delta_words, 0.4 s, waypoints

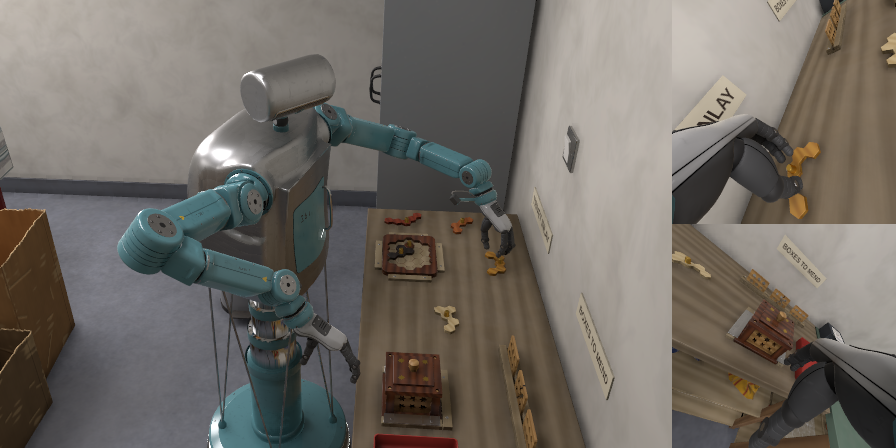R -12 1031 1074, 0 100 0, 93 0 -36, 96, tips 15 -12 123, 21 106 124, 4 106 125. L 452 1081 1601, -1 100 0, -70 -1 72, 30, tips 15 -24 124, 24 -69 126, 6 -69 125. Base. Camera 1136, 0 53 85, 100 0 0

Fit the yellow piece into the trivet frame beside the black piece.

R right 0 L right 23 down 10 near 3 ccw 5 tipright 1 open 1t500501501i500500500m500500500 B500500500
